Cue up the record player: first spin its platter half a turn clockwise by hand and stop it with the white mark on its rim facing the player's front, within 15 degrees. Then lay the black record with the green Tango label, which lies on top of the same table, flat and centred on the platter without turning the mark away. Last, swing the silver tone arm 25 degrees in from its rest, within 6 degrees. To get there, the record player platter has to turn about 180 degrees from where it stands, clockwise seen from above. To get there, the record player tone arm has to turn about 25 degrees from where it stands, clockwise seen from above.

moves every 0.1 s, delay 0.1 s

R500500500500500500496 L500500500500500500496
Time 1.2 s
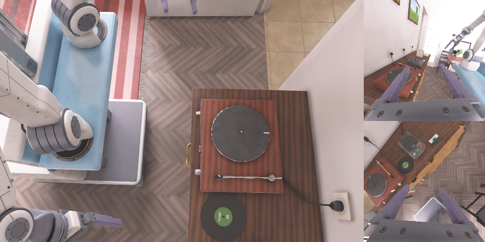C573 R450669227540590483422525443080e412580303 L496664383515507401406471483080e457598419

R506505501500497500500 L504504493502500500500
R515512501500493499491 L509510483505500500488
R528523502499487499500 L517518469508501499500
R539532502498482498492 L523526458511501499493
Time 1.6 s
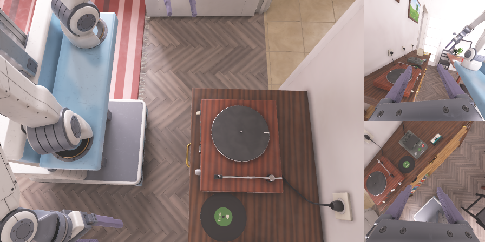C573 R453672228541590485424525440068e412580301 L498665380515510402406471483068e457598417

R547538503497478499500 L527530450513501499500
R550542503496477500493 L529533447515501499493
R550543504495477501500 L530533446515501499500
R550543503493478502492 L530533446515500499492
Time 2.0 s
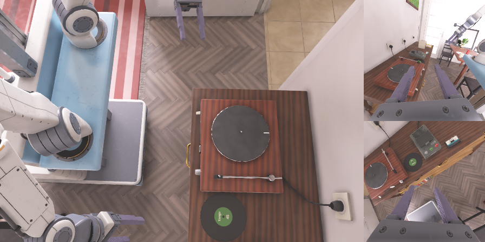C573 R467684228544589492441523423053e416579287 L507675364513524404405475481054e463598409

R549543503492478503500 L530533446515500499500
R549542502491478504493 L530533446516500499493
R548541501489479504500 L530534446516501499500
R547541501488480505493 L531533446515501499493
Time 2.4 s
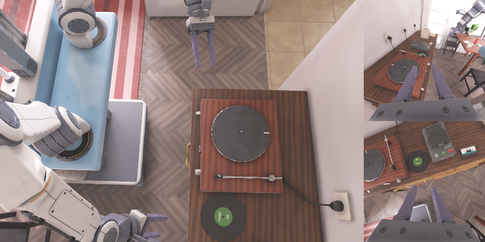C573 R484698230542590496461514409038e428583271 L517686346513540409405479477039e469599397

R546540501487480505500 L531533446515501499500
R546539500487481506493 L531533446515500498492
R545538500486481506500 L530533446515500498500
R545538499486482506494 L530533447515500498493
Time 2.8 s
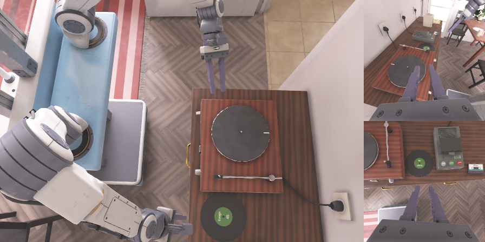C573 R499711230538592492482498402024e443590263 L527697329512555417404484476024e475602384

R545538499485483506500 L530532447515501499500
R545537499485483507493 L531532447515501499493
R545537499484484507500 L531532447515501499500
R546537499484484507495 L531532447515500498496
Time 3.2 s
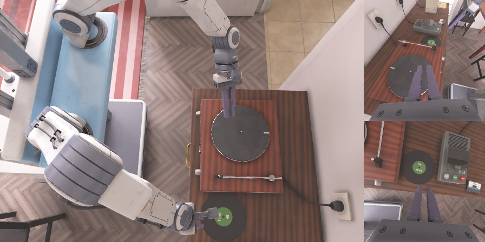C573 R513724230533593483503481402011e460600260 L537708311511568427404489475010e481609371

R546538498483485507500 L530534448515500498500
R546540498483485508495 L529536450515500498495
R541544498484486510500 L525541457514501498500
R534549499485488511500 L520547465513501499500
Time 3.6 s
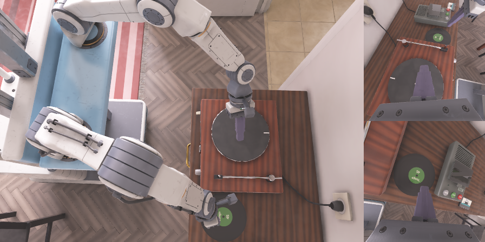C573 R528737229530591471522464409000e475613262 L547719295511579440403495475000e485622357

R522548499487490512500 L514547476512500499500
R512543499489492511500 L509544485510500499500
R505531499492495508500 L505532492507500499500
R502518500 L502519497504500499500
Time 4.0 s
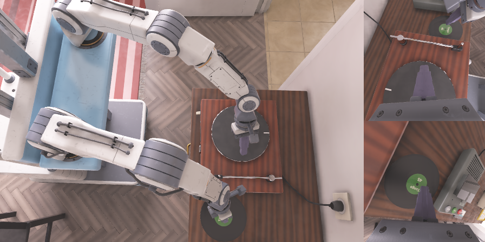C573 R535753229522589461537455418000e486630265 L552734287511586451403499475000e489639347

hold
hold
hold
hold
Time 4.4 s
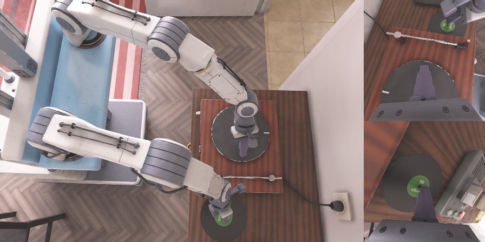C573 R536756229520589459539454420000e488635266 L552737286512588453403500475000e489643345

hold
L500503500
L500506501
L500509501
L500510502
L495507502
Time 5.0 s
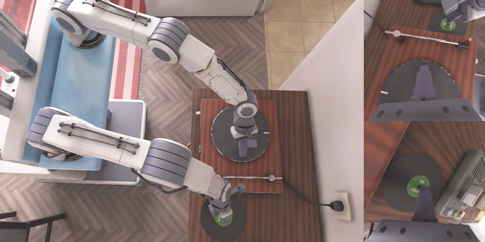C573 R536756229520589459539454420000e488635266 L552739286512588453403500475000e489644345

L488504503501501500500
L477504506
L469504511502502501500
L464504519502501501500
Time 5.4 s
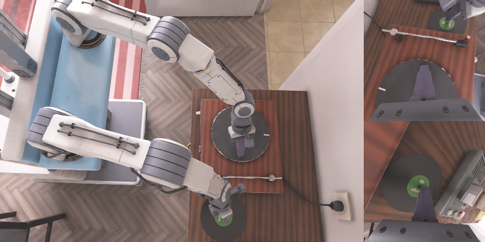C573 R536756229520589459539454420000e488635266 L549740287512587453403500476000e488642345

L463504526503500501500
L466504533503499501500
L472504539503497501500
L480504543503496501500
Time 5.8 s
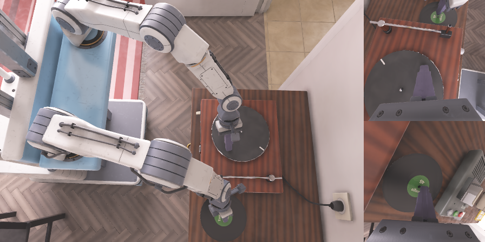C573 R536756229520589459539454420000e488635266 L538740293512588455403500476000e485631347

L488504546503494501500
L497504547502493501500
L506504547502491501500
L515504544501490501500
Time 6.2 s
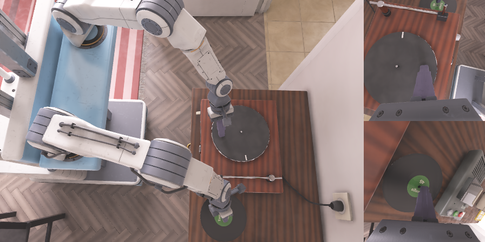C573 R536756229520589459539454420000e488635266 L534740307514589457405500470000e485624353

L523504541501490501500
L530504535500491500500
L536504529500491500500
L538504521499493500500
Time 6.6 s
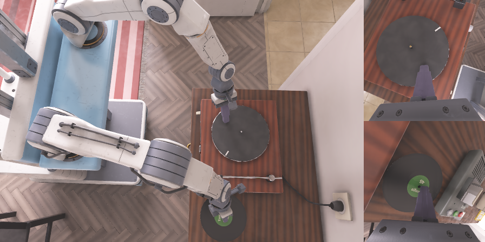C573 R535756229520589459539454420000e488635266 L540740321518590459408500460000e487624360

L539504514499494500500
L532504507499496499500
L524504503
L514504502
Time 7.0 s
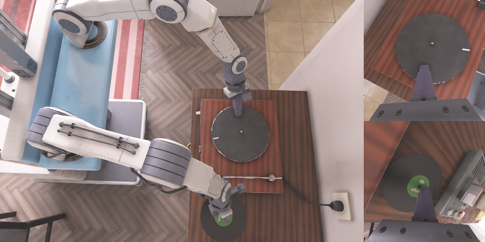C573 R536756229520589459539454420000e488635266 L552740326521589459411500454000e491629364

R500500500 L507504501
hold
hold
hold
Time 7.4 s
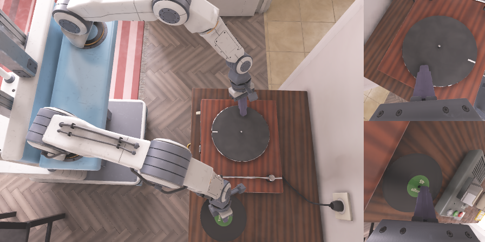C573 R535756229520589459539454420000e488635266 L556740326522589459412500453000e492631365

R500503500 L499491502
R500506500 L498478505501499501510
R500509500 L497465516501497501509
R499509500500499500500 L493460530501494501506
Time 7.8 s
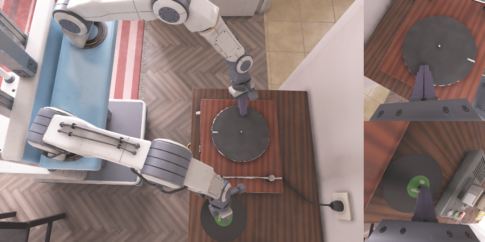C573 R536757229520589459539454420000e489636266 L556738327522589460412500453010e492629365

R495507500500497500500 L491464546501491501500
R490503499500495500500 L489469555501490501516
R480503498501492501500 L488474560501489501500
R472503497501489501500 L488477559501489501505
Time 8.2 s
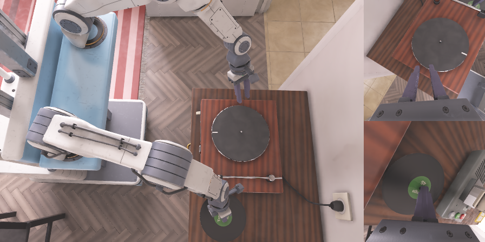C573 R535758229522589459540454421000e489637266 L553726339524589462416500446025e486617372

R464503497502486502500 L489480552501490501500
R460503496502485502500 L491485541501492501500
R460504497502485502500 L494491526501495501500
R462504498502486502500
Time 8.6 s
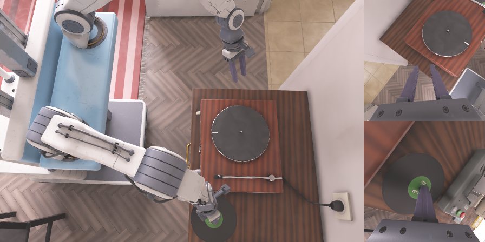C573 R525758227526589463551455427000e485632261 L550719357528590466423500437030e481609380

R469504499502488501500
R476502500502491501500
R483495500500492497500
R487488500497492493510
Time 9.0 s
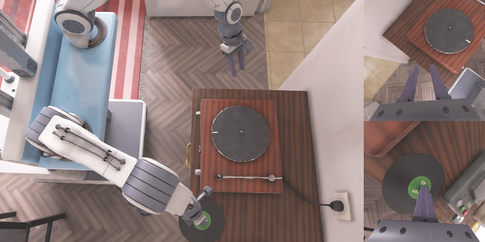C573 R515758226530590468561456435000e481630254 L549718360528590467424500435030e480607382

R488485499494490487507
R486487500493489483503
R484492502492488481500
R483495503492487480504
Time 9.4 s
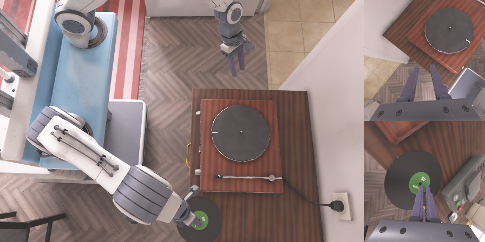C573 R510755226543584467562446444006e477628250 L549718360528590467424500435030e480607382

R482496503491487480500
R482496502491487479504
R482496502491487479500
R481496503491487479503
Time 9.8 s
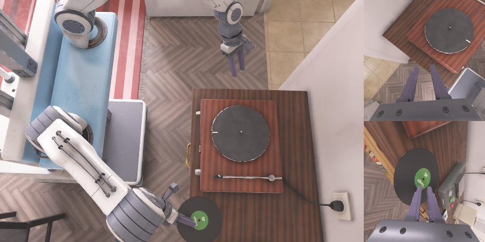C573 R505753226565569468556428458014e473637238 L549718360528590467424500435030e480607382

R481495503491487479500
R481495503491487479503
R481495502491487479500
R480495503491487479504
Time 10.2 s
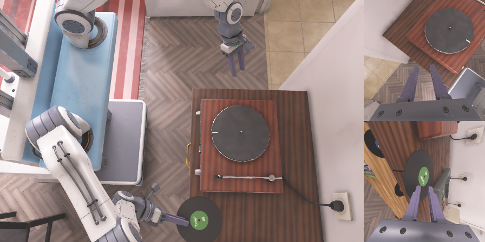C573 R498752227583549473542413474020e460652222 L549718360528590467424500435030e480607382

R479497503491487479500
R479500504491487479503
R481509504491487479500
R483517505491488480500
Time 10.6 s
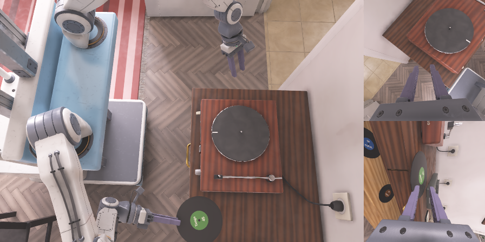C573 R492751228595525482523404488027e440667212 L549718360528590467424500435030e480607382

R488523504492489482500
R492522504494491486500
R496516503496494491500
hold
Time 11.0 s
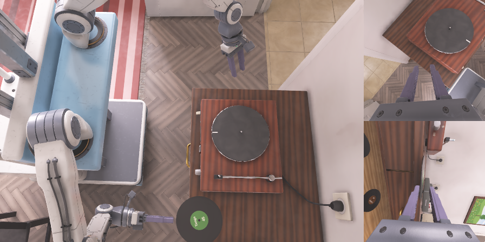C573 R487757229600504494503400498027e427685212 L549718360528590467424500435030e480607382

hold
hold
hold
R509500500500500500496
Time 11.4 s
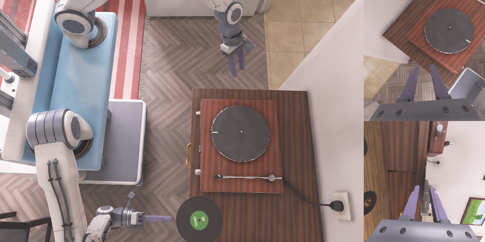C573 R487759229600499496499400500027e426689214 L549718360528590467424500435030e480607382

R517500499500500500492
R522500499
R522500499
R516500499
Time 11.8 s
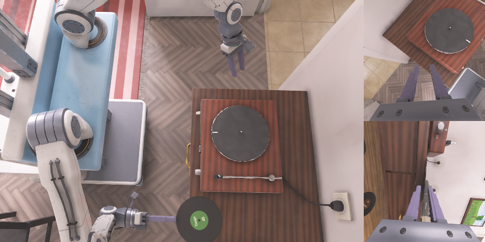C573 R491760229600499496499400500019e431689214 L549718360528590467424500435030e480607382

hold
hold
R501499500500500500482
hold
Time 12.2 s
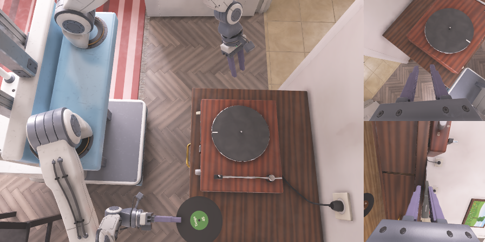C573 R495760229600499496499400500019e436688216 L549718360528590467424500435030e480607382

hold
hold
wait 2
R499487500
R500473501
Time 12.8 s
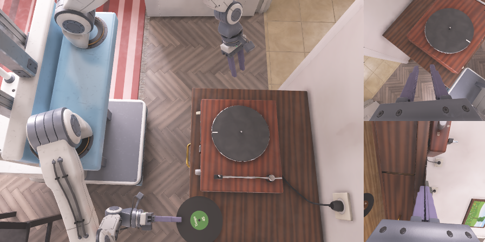C573 R495759229600500496500400500001e436688216 L549718360528590467424500435030e480607382

R502455504500499501500
R505445509
R510440517500497502500
R514440524500495503500
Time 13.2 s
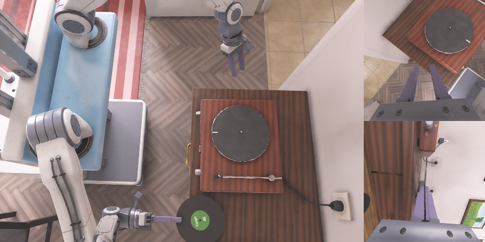C573 R496748230600501497501400500001e437677213 L549718360528590467424500435030e480607382

R518443531500493504500
R521447536500493504500
R525456543500491504500
R529465549500489503500
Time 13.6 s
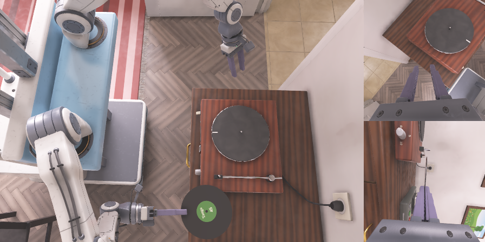C573 R501729239600505503505400500001e447656215 L549718360528590467424500435030e480607382

R533478555499486503500
R536487558499485503500
R537494559499484503500
R537496560499484503500
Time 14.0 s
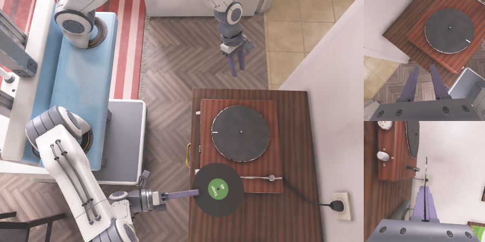C573 R511720256598510516509400502001e463645226 L549718360528590467424500435030e480607382

R537499560499484502500
R537501559499484502500
R535507557499484503500
R534513553499485503500
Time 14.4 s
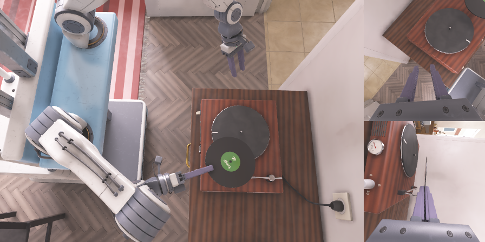C573 R523720275593513534512401505001e478640243 L549718360528590467424500435030e480607382

R531520548499486503500
R529526543499487503500
R524527536499488503500
R519524529499490503500
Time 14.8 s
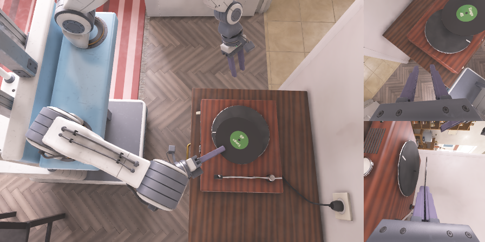C573 R534725292586516548514401508001e487642257 L549718360528590467424500435030e480607382

R512516518
R506508509499497501500
hold
hold
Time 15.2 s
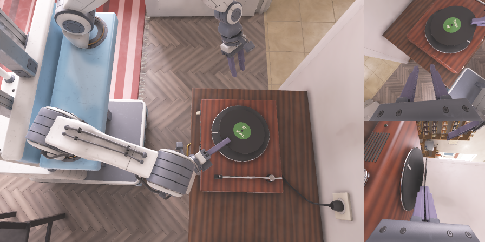C573 R539731299581519556516402510001e490646263 L549718360528590467424500435030e480607382

hold
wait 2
R500502500
R500504499
R500505499
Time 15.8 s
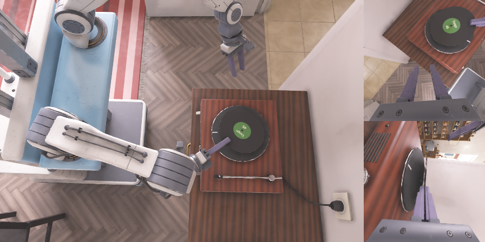C573 R539732299581519556516402511001e490646263 L549718360528590467424500435030e480607382

R500504499
hold
R500501500500500500536
hold
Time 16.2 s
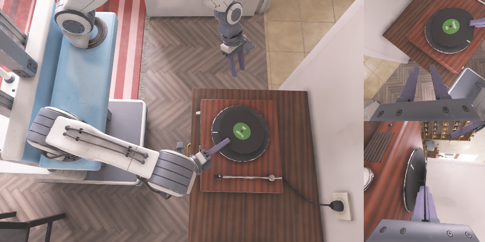C573 R539733299581519556516402511005e490648262 L549718360528590467424500435030e480607382

hold
hold
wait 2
R496499498
R493499495
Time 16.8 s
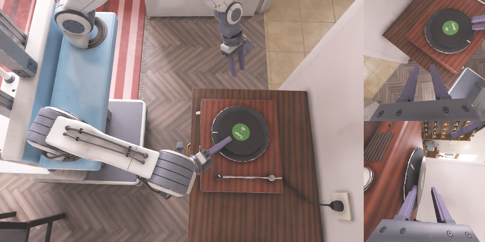C573 R539733299581519556516402511037e490648262 L549718360528590467424500435030e480607382

R489499493
R488500492
R487500491
R488498491 L499499498
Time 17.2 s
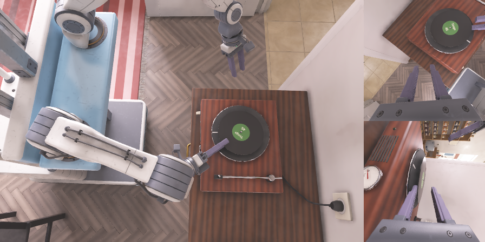C573 R536733297581519556516402511037e489648260 L549718360528590467424500435030e480607382

R493489491 L497499487500502500500
R500479491499500502500 L494499472500505499500
R507477486495500507500 L490499455499508499500
R511481481491500513500 L487498443499510499500
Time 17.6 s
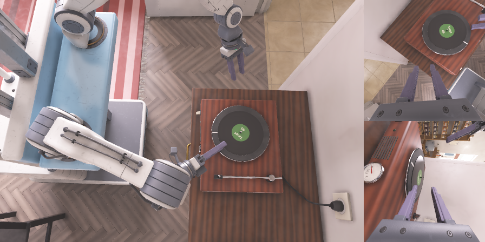C573 R534729294581521555517402512037e487645256 L548718355527590466422500437030e480607380

R514486477488499517500 L485498435499511500500
R516490474487500519500 L485498432499512500500
R516492471487500520500 L485498431499512500500
R514493469487500520500 L485498431499512499500
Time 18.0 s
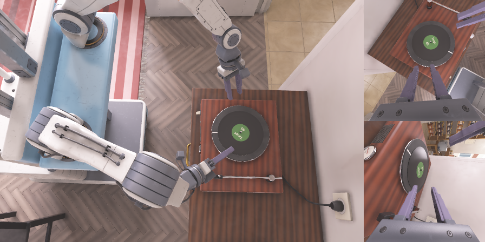C573 R538725287575542552534409524037e482628258 L543717334523590462415500447030e479607371

R511495467487500520500 L484498431499512499500
R508497463486500519504 L484498431498512499500
R505498455487501517500 L484498432498512500500
R502500447488501515506 L484498432498512500500
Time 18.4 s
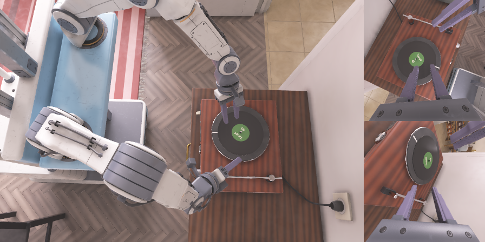C573 R542723276563564545553423536041e476616260 L539717311518589459409500459030e477609360

R497503439490501513500 L484497431499512500500
R492506434492500512505 L484498431499512499500
R487508432493500511500 L484497431499512499500
R485509432493500511505 L484499433498512499500
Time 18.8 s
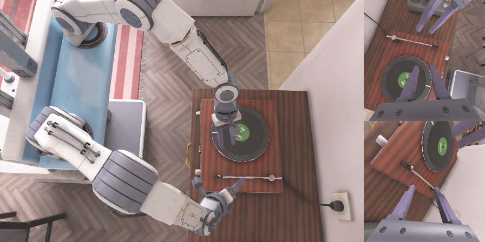C573 R541724256553577537563436544052e472615256 L534716289513589456404500472030e476614349

R483510433493500511500 L485507438498511500500
R484510435493500510503 L487516446499509500500
R485510443493500509500 L492526463499506500500
R488507455494500507500 L495529479
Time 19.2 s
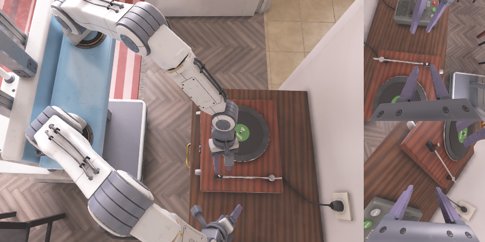C573 R537727234543585530570447548060e470619247 L529719269508588453401500484030e475623339

R492505472496500505500 L499523493
R496502486
hold
hold
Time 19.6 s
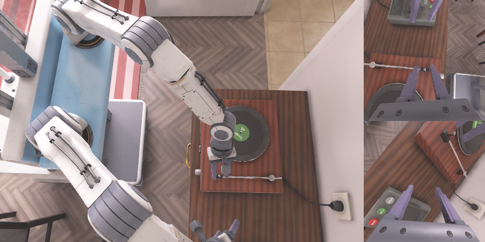C573 R534729225539588527572453551060e469622243 L528726266507588453401500486030e477629335

hold
L500500500
hold
hold
R501499501
hold
hold
R500500501
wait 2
L500507500500500500494
